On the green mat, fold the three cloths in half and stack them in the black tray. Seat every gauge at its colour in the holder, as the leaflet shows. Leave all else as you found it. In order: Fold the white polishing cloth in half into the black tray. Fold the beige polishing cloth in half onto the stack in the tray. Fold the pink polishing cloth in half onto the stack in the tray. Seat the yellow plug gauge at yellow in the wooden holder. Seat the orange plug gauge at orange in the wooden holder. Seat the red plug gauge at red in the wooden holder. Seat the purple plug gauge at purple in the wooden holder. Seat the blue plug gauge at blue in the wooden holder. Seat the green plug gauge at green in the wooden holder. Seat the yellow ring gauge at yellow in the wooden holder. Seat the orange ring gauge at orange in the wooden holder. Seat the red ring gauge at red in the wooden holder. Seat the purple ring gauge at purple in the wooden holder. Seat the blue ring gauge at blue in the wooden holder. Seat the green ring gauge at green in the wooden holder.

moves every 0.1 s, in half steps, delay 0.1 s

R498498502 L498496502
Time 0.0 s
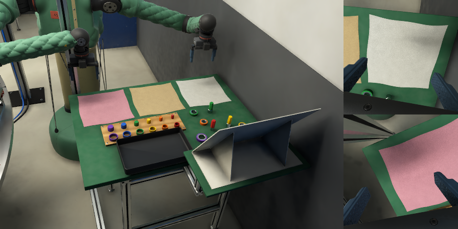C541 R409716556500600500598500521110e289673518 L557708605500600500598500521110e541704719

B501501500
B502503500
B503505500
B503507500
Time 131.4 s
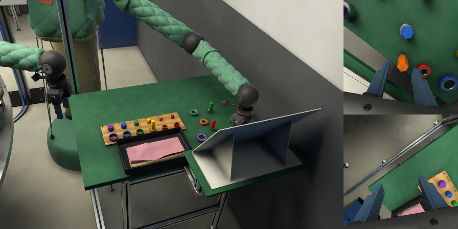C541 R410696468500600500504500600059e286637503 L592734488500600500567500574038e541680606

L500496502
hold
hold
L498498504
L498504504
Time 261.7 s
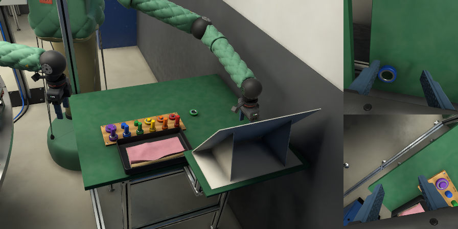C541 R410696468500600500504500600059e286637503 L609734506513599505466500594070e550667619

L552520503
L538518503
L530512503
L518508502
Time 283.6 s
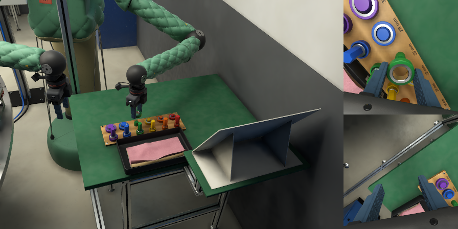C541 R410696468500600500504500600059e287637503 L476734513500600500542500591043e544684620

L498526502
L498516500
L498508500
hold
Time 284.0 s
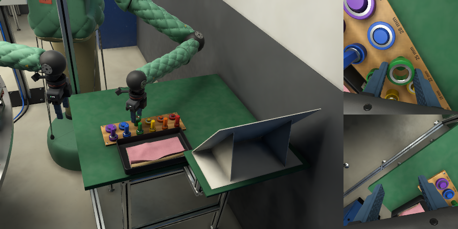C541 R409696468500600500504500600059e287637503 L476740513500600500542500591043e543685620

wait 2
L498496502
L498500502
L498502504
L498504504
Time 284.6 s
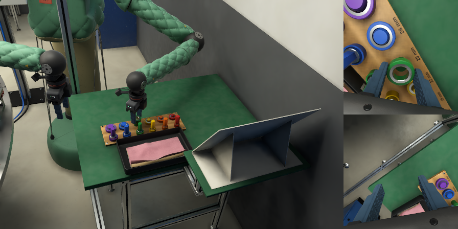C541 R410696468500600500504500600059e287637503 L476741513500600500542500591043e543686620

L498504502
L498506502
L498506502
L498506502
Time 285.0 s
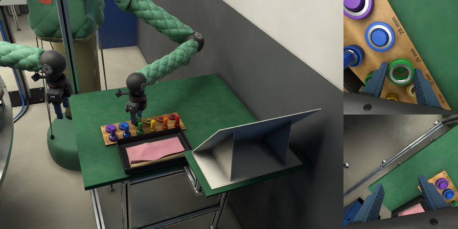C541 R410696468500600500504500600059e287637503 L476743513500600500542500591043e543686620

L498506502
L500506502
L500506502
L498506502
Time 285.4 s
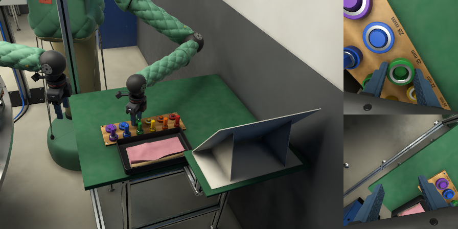C541 R410696468500600500504500600059e287637503 L476744513500600500542500591043e542687621

L498506502
L498504502
L498504502
L498506502
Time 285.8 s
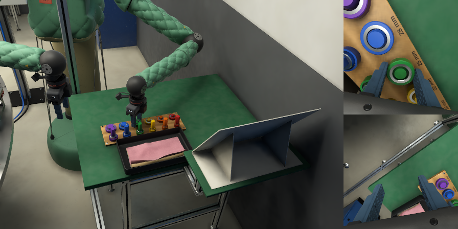C541 R410696468500600500504500600059e287637503 L476747513500600500542500591043e542688621

L498506502
L498506502
L498506502
L498496502
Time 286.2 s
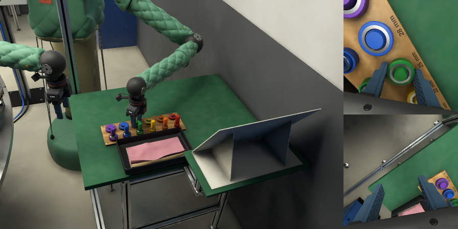C541 R409696468501600500504500600059e287637503 L476748513500600500542500591043e542688621

hold
hold
hold
hold
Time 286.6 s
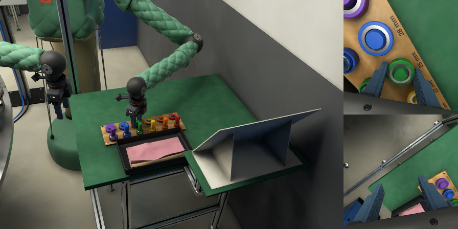C541 R410696468500600500504500600059e287637503 L476748513500600500542500591043e542688621

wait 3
L498496502500500500510
L498496502500500500503
L498496502500500500509
L498494502
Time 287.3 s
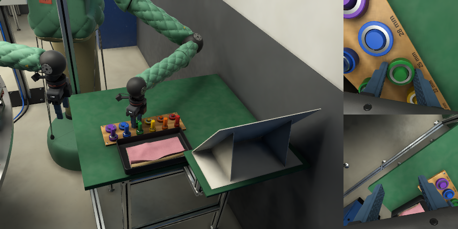C541 R410696468500600500504500600059e287637503 L476748513500600500542500591046e542688621

L498490502
L498480500
L498468500
L500456502
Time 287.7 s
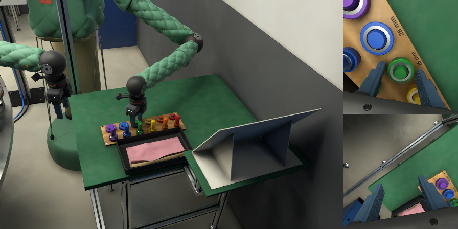C541 R410696468500600500504500600059e287637503 L476743513500600500542500591052e542687621

L500448502
L500442502
R498496502500500500504 L498444502500500500503
L496444506500502500500
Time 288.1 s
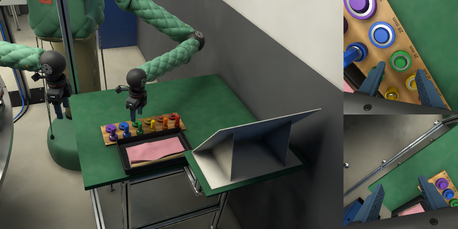C541 R410696468500600500504500600061e287637503 L476734513500600500542500591052e544684620

R498496502500500500511 L492446516500508500513
L491448530500516500500
R498496504500500500509 L487450542500524500511
L483452552500530500500
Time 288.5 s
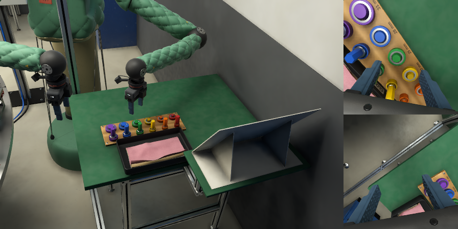C541 R410696468500600500504500600081e287637503 L475724518500600500551500586076e547678622

R496498502500500500509 L482454557500534500510
L482456559500534500500
R498498500500500500509 L484456558500534500511
R498496502 L484454558500534500500
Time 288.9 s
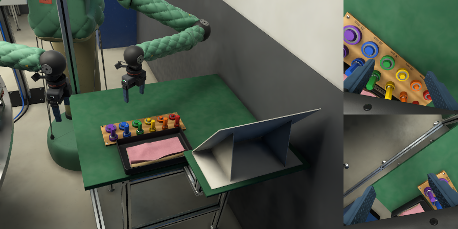C541 R410696468500600500504500600099e287637503 L471714531500600500572500569097e551668627

R498496502500500498508 L482454557500534500509
L482456557500532500500
R498498502498500500503 L483458554500530500504
L487464544500526500500
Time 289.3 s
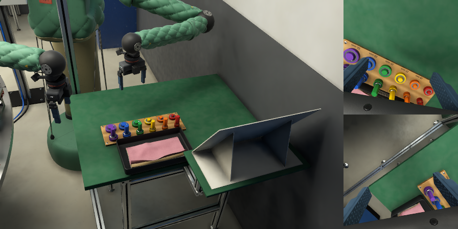C541 R410696468500600500504500600110e287637503 L468706542500600499586501552110e555658633

R498496502500500500500 L489476530502518500500
L492486516502510500500
hold
L498496502
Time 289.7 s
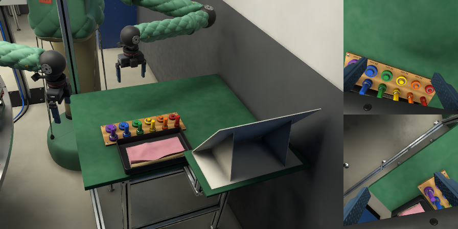C541 R409696468501600500504500600110e287637503 L467704544500600500589500546110e555655634

hold
hold
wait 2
R496496502
R494496502
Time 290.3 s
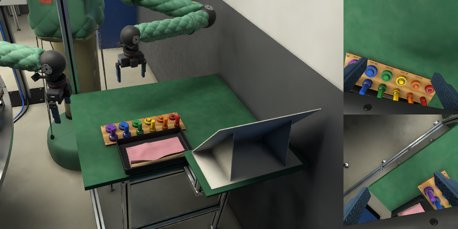C541 R409696468501600500504500600110e287637503 L467704545500600500589500546110e555655634

hold
hold
hold
hold
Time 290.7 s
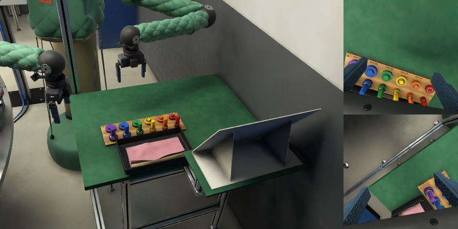C541 R409696468501600500504500600110e286637503 L467704545500600500589500546110e555655634

hold
hold
hold
hold
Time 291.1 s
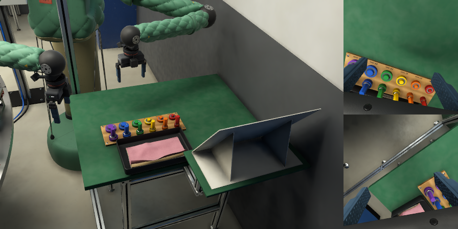C541 R409696468501600500504500600110e286637503 L467704545500600500589500546110e555655634

hold
hold
hold
hold
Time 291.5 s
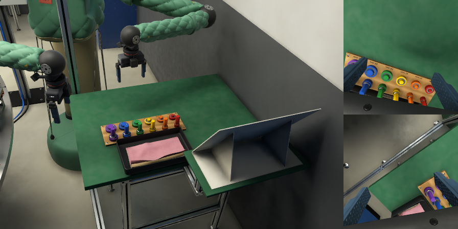C541 R409696468501600500504500600110e286637503 L467704545500600500589500546110e555655634

done
